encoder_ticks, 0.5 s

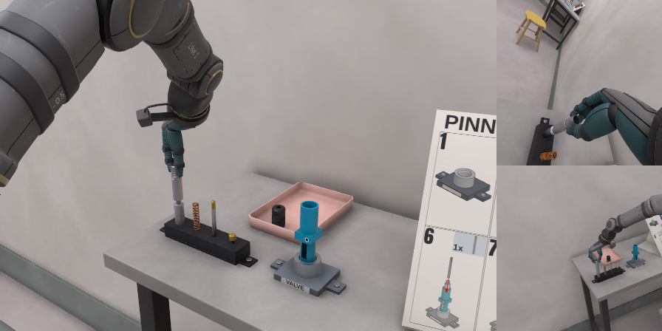R joints 2 48 28 79 10 29 -52, 571 235 932, 0 0 -100, 54 84 0, 11, tips 12 27 105, 20 51 106, 5 49 105. Torso joints 578. Base. Camera -23 -360 1284, 74 55 -39, 59 -80 -1
2073,2592,2368,2947,2157,2383,1453,11,12,27,105,20,51,106,5,49,105,578,0,0,2048

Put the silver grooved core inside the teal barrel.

2073,2560,2367,2942,2158,2415,1468,0,13,35,103,20,46,105,5,47,105,578,0,0,2048
